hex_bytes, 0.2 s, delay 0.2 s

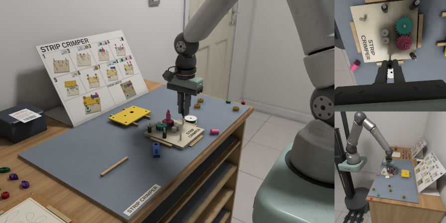R 62 412 884, 0 100 0, -82 0 58, 12. Base. Camera 486, 1 43 90, 100 -1 0

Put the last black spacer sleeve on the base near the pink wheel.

800800823800800800FFF800800800
